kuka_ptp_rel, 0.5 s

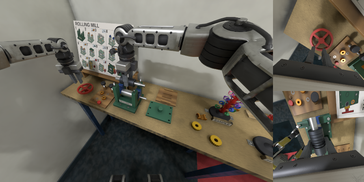R joints 100 1 -99 64 -77 87 -4, 498 36 999, 0 0 -100, 91 -41 0, 41. L joints 100 38 -116 52 -71 79 10, 576 357 941, 0 0 -100, 0 -100 0, 24. Torso joints 415. Base. Camera 123 -1 1292, 72 -1 -70, -1 -100 0

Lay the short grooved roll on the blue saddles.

R: PTP_REL {A1 -1.77, A2 -0.19, A3 -0.97, A4 0.32, A5 -1.16, A6 -1.78, A7 0.41}
R: GRIP(29.9)
L: PTP_REL {A1 0.02, A2 0.04, A3 0.00, A4 0.06, A5 -0.01, A6 -0.01, A7 0.02}
